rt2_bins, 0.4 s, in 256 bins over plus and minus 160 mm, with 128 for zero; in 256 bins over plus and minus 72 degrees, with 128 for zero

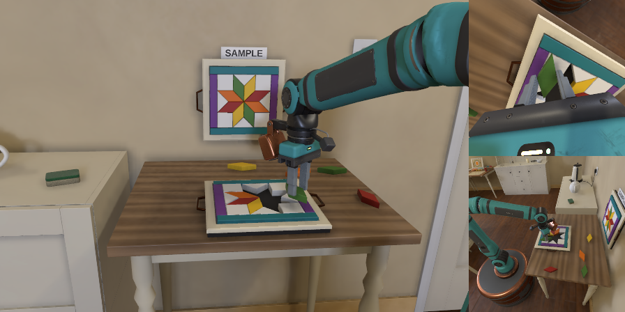R 537 -60 82, 0 -1 -100, -35 94 -1, 37. Base. Camera -121 414 424, 86 -39 -31, -41 -91 1

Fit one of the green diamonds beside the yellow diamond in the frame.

0 144 157 118 128 128 133 192 128 128 128
